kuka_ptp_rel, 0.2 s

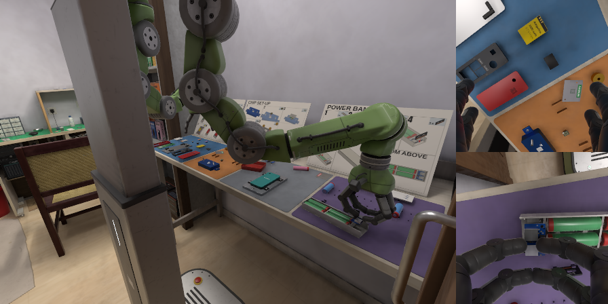R joints 56 -11 37 79 131 133 -6, 290 -513 38, 0 0 -100, 17 99 0, 8, tips 18 -12 131, 18 12 131, -18 6 131, -18 -6 130. L joints 24 -28 72 68 119 149 -121, 411 344 138, 0 0 -100, 81 -59 0, 126, tips 18 74 147, 18 -74 147, -18 -74 147, -18 74 147. Torso joints 811. Base. Camera -280 -604 409, 65 68 -34, 71 -70 -6

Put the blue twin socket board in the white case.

R: PTP_REL {A1 -0.06, A2 0.32, A3 -1.08, A4 -0.01, A5 0.89, A6 -1.33, A7 0.95}
R: GRIP(0.0)
